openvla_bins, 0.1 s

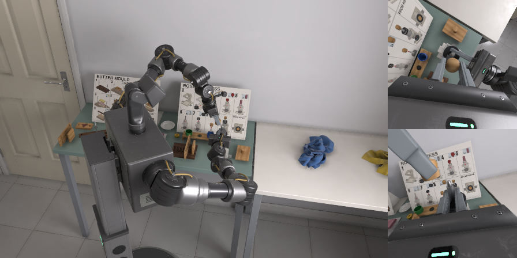R 151 11 1929, 19 -52 83, 98 13 -14, 13. L 127 -43 1884, 36 72 59, 8 61 -79, 32. Base. Camera 1368, 1 -79 -61

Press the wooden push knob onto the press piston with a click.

128 128 128 128 128 128 0 130 129 129 128 128 128 50 128 128 128
